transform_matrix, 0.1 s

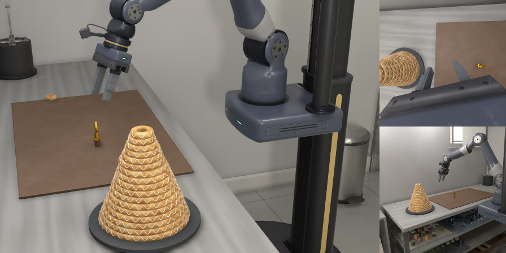R 610 196 231, 37 13 -92, 31 -95 -1, 52. Base. Camera 808 1578 725, -28 -88 -39, -95 30 0
matrix: 0.876 0.310 0.370 0.610 0.281 -0.951 0.129 0.196 0.392 -0.009 -0.920 0.231; gripper: 0.052
base: 0.000 0.000 0.000

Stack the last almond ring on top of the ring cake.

matrix: 0.885 0.251 0.391 0.619 0.231 -0.968 0.100 0.135 0.404 0.002 -0.915 0.217
